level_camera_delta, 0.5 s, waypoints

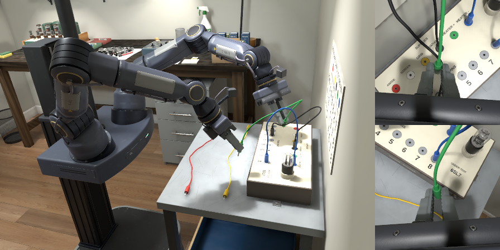R 107 516 821, 56 83 0, 29 -19 -94, 11. L 275 507 950, 32 85 -42, -90 14 -41, 11. Base. Camera 1492, -4 47 88, 100 9 0

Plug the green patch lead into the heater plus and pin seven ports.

R559508540523522469489 L509504420463484492489 B500500500
